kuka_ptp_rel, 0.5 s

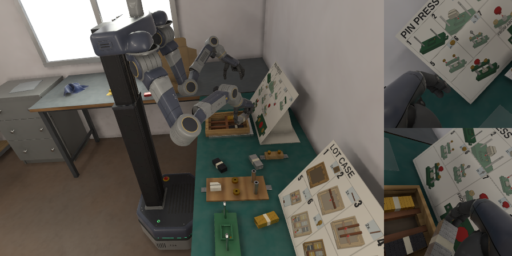R joints 49 52 -98 99 47 -48 13, 465 -46 110, 0 10 -100, 73 68 7, 74, tips 15 3 125, 23 92 125, 6 92 125, -10 43 56, -22 42 51. L joints -25 26 61 113 9 -100 -51, 453 288 182, 4 -1 -100, -97 26 -5, 83, tips 15 2 124, 24 -96 126, 6 -96 125, -10 -40 66, -22 -39 60. Torso joints 661. Base. Camera 337 -1096 782, -10 82 -56, 99 5 -12

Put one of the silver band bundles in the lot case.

R: PTP_REL {A1 -10.50, A2 -16.33, A3 4.51, A4 2.96, A5 -34.42, A6 -14.21, A7 31.71}
R: GRIP(58.8)
L: PTP_REL {A1 -0.11, A2 -0.12, A3 0.06, A4 -0.08, A5 0.06, A6 0.18, A7 0.03}
L: GRIP(82.5)
